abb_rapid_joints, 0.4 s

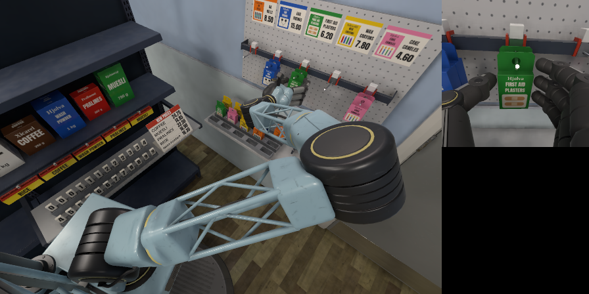R joints 69 61 67 118 7 -63 33, 849 -298 306, 91 -39 -10, -40 -92 1, 59, tips 0 -42 176, 30 39 178, 0 41 179, -30 40 178. Torso joints 544. Base. Camera 43 -285 835, 57 24 -78, 35 -94 -4
MoveAbsJ [68.7,60.8,66.6,118.2,7.0,-62.9,33.5], vmax, fine, tool0;
g_MoveTo 59.4;
Set_thumb [0.0,-42.2,175.9];
Set_index [30.3,39.1,178.0];
Set_middle [0.0,40.5,178.7];
Set_ring [-30.3,40.4,177.7];
Set_torso [543.9];
Set_base [0.0,0.0,0.0];

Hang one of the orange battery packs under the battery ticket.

MoveAbsJ [69.3,60.4,66.8,119.6,7.0,-63.7,33.8], vmax, fine, tool0;
g_MoveTo 63.4;
Set_thumb [0.0,-44.7,175.9];
Set_index [30.3,41.3,178.0];
Set_middle [0.0,42.3,178.6];
Set_ring [-30.3,42.3,177.8];
